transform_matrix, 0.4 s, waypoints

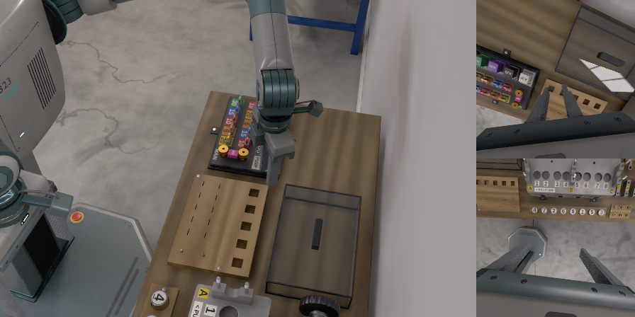R 382 -366 316, 0 0 -100, 0 -100 0, 128. L 620 96 93, -2 0 -100, 60 -80 -1, 33. Camera 798 -664 1085, -20 60 -77, 95 32 0
right matrix: 1.000 -0.001 -0.002 0.382 -0.001 -1.000 0.000 -0.366 -0.002 0.000 -1.000 0.316; gripper: 0.128
left matrix: 0.800 0.599 -0.021 0.620 0.599 -0.800 0.000 0.096 -0.016 -0.013 -1.000 0.093; gripper: 0.033

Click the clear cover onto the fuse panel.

right matrix: 1.000 -0.001 -0.003 0.382 -0.001 -1.000 0.002 -0.366 -0.003 -0.002 -1.000 0.316
left matrix: 0.297 0.955 -0.009 0.722 0.955 -0.297 0.001 0.031 -0.001 -0.009 -1.000 0.090
